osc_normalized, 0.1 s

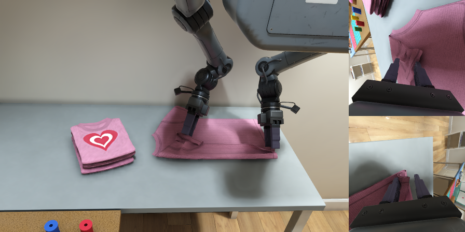R 227 -147 822, -68 0 -73, -73 0 68, 40. L 296 153 826, -58 33 -74, 65 -37 -67, 40. Base. Camera -527 294 1476, 81 -9 -57, -6 -100 6

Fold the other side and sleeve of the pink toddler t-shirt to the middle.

[0.013, 0.001, -0.002, -0.004, -0.024, 0.008, 0.15, 0.009, -0.001, -0.002, -0.008, -0.022, 0.007, 0.14, 0.000, 0.000, 0.000]
